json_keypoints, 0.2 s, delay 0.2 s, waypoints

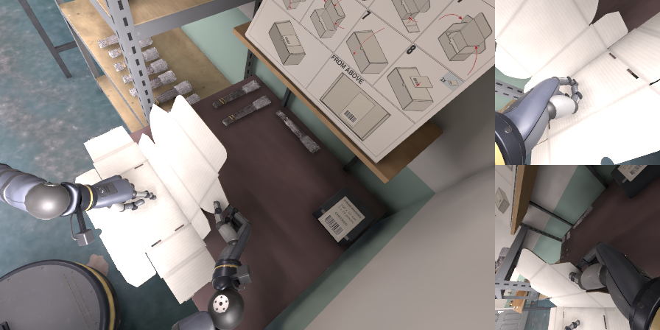R 721 -167 909, 7 100 -5, 94 -8 -33, 0, tips 19 39 124, 16 53 126, 6 45 63, -10 43 56, -22 42 51. L 545 6 787, 4 -2 -100, -100 -2 -4, 0, tips 33 -79 94, 29 -110 121, 5 -40 64, -10 -38 59, -22 -38 55. Base. Camera 582 -327 1528, 37 30 -88, 79 -61 13
{"right": {"points": [712.7, -286.4, 915.0, 711.6, -166.0, 912.7, 730.4, -167.6, 906.2], "thumb": [18.8, 39.3, 124.1], "index": [16.3, 53.4, 125.9], "middle": [6.2, 45.3, 62.8], "ring": [-9.9, 43.1, 56.1], "little": [-21.8, 41.6, 50.6]}, "left": {"points": [539.6, 7.6, 907.3, 534.8, 5.5, 787.0, 554.7, 5.9, 787.9], "thumb": [32.9, -78.5, 94.1], "index": [28.8, -110.1, 121.4], "middle": [5.4, -40.3, 64.2], "ring": [-9.8, -37.5, 58.7], "little": [-21.8, -37.9, 54.6]}, "base": [0.0, 0.0, 0.000]}

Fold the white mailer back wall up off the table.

{"right": {"points": [713.3, -287.0, 911.8, 709.0, -166.3, 911.1, 735.3, -168.7, 901.7], "thumb": [17.8, 28.5, 124.2], "index": [15.3, 65.4, 124.8], "middle": [6.2, 44.3, 65.8], "ring": [-9.9, 42.1, 58.1], "little": [-21.8, 40.6, 52.6]}, "left": {"points": [541.1, 6.9, 897.3, 530.8, 6.4, 777.3, 550.8, 6.6, 777.3], "thumb": [32.9, -78.9, 95.0], "index": [27.3, -92.6, 126.1], "middle": [5.8, -39.8, 65.1], "ring": [-9.6, -36.9, 59.7], "little": [-21.2, -37.1, 54.8]}, "base": [0.0, 0.0, -0.001]}
